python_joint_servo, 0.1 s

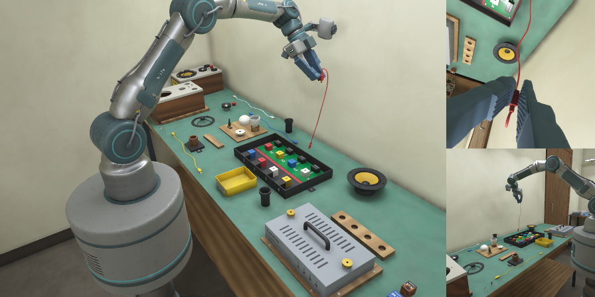R joints 11 42 64 -37 71 99, 692 -273 362, -1 -58 -82, 99 -12 7, 9. Torso joints 253. Base. Camera -368 -791 784, 62 60 -51, 65 -75 -10
arm.servo_j([0.193, 0.732, 1.123, -0.647, 1.235, 1.722])
arm.gripper.move(0.009)
torso.move(0.253)
base.move(0.000, 0.000, 0.000)

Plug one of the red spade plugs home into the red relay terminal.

arm.servo_j([0.193, 0.733, 1.121, -0.648, 1.235, 1.722])
arm.gripper.move(0.000)
